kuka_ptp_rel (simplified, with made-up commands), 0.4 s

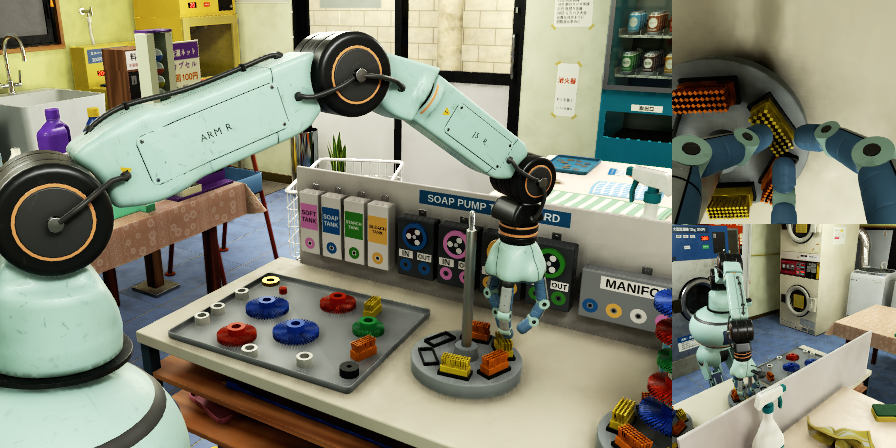R joints 29 60 60 4 54 83, 555 -320 832, 0 0 -100, -42 -91 0, 19, tips 0 -18 146, 15 9 146, -16 9 146. Torso joints 290. Base. Camera -434 -653 1359, 78 53 -33, 56 -83 -2

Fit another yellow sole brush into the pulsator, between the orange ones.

PTP_REL {A1 2.21, A2 -3.33, A3 7.59, A4 0.63, A5 -4.23, A6 25.06}
GRIP(18.8)
SET_thumb({thumb_x 0.0, thumb_y -3.2, thumb_z 1.7})
SET_index({index_x 5.1, index_y 2.8, index_z 2.2})
SET_middle({middle_x -3.8, middle_y 2.5, middle_z 2.3})
